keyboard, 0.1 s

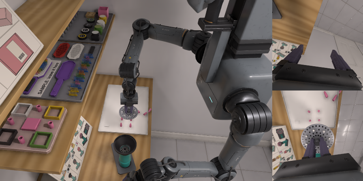R -5 956 878, 0 100 0, 100 0 8, 19. L -10 971 398, -46 88 -12, 13 -6 -99, 94. Base. Camera 1175, 3 67 74, 100 -4 0

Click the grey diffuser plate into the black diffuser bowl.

R> a1 r8 s23 x18
